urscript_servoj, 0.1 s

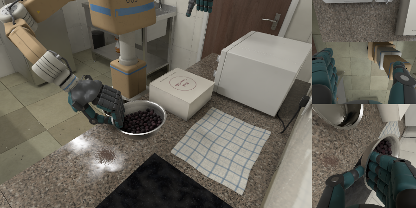R joints -8 68 86 -77 54 117, 474 -520 176, 51 42 -75, 54 53 66, 10, tips 0 -12 178, 43 24 184, 14 24 184, -14 24 184, -43 24 184. L joints 14 99 142 -74 91 -34, 281 336 385, 0 0 -100, 0 -100 0, 156, tips 0 97 180, 43 -93 183, 14 -93 183, -14 -93 183, -43 -93 183. Torso joints 693. Camera 936 -856 671, -49 62 -61, 77 64 3
servoj([-0.1373, 1.1792, 1.5094, -1.3424, 0.9506, 2.0472]) # right
rq_move(239) # right
set_thumb([0.000, -0.012, 0.178]) # right
set_index([0.043, 0.024, 0.184]) # right
set_middle([0.014, 0.024, 0.184]) # right
set_ring([-0.014, 0.024, 0.184]) # right
set_little([-0.043, 0.024, 0.184]) # right
servoj([0.2374, 1.7207, 2.4847, -1.2961, 1.5865, -0.6015]) # left
rq_move(0) # left
set_thumb([0.000, 0.097, 0.180]) # left
set_index([0.043, -0.093, 0.183]) # left
set_middle([0.014, -0.093, 0.183]) # left
set_ring([-0.014, -0.093, 0.183]) # left
set_little([-0.043, -0.093, 0.183]) # left
set_torso([0.693])

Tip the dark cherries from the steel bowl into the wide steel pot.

servoj([-0.2239, 1.1874, 1.5415, -1.1602, 0.9080, 1.7864]) # right
rq_move(255) # right
set_thumb([0.000, 0.007, 0.170]) # right
set_index([0.043, 0.011, 0.179]) # right
set_middle([0.014, 0.012, 0.180]) # right
set_ring([-0.014, 0.012, 0.180]) # right
set_little([-0.043, 0.011, 0.179]) # right
servoj([0.2375, 1.7223, 2.4852, -1.2962, 1.5851, -0.6012]) # left
